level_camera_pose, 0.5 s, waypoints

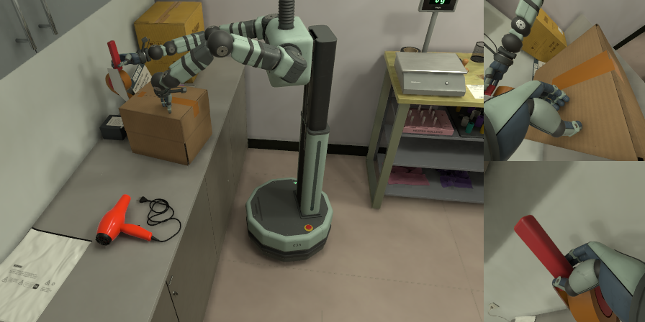R -596 704 1539, -36 1 -93, -93 3 36, 15, tips 8 23 103, 18 51 104, 3 51 105, -12 50 102. L -349 829 1359, 0 100 0, 23 0 -97, 40, tips 12 -13 104, 18 -64 105, 3 -66 105, -10 -66 102. Base. Camera 1895, -3 64 76, 100 4 0
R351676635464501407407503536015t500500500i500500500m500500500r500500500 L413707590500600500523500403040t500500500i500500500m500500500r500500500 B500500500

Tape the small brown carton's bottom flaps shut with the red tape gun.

R352675636464501407415541533000t509546472i499479489m501480488r502488495 L413710589501600500523500403040t500498500i499498501m500500502
